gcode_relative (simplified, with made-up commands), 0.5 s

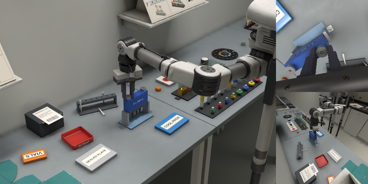R 633 372 146, 0 0 -100, 36 93 0, 24. Base. Camera -413 1424 1038, 59 -63 -51, -73 -68 0

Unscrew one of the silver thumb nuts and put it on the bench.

G91 G1 X0.4 Y-0.2 Z-0.2 A-0.1 B0.1 C-5.8 S38.8
